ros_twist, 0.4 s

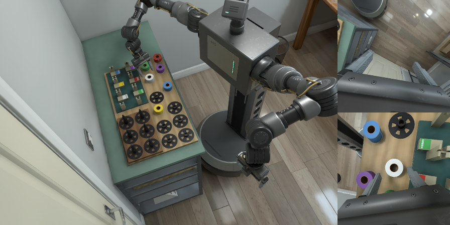R 344 -459 84, -1 42 -91, 100 2 0, 71. L 438 490 366, 0 0 -100, 0 100 0, 110. Base. Camera 834 691 1500, -24 -48 -84, -79 60 -12

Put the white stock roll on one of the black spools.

right_twist: {linear: {x: 0.000, y: 0.008, z: -0.016}, angular: {x: 0.00, y: 0.00, z: -0.02}}
right_gripper: {position: 0.071}
left_twist: {linear: {x: 0.000, y: 0.000, z: 0.000}, angular: {x: 0.00, y: 0.00, z: 0.00}}
left_gripper: {position: 0.110}
cmd_vel: {linear: {x: 0.000, y: 0.000}, angular: {z: 0.000}}
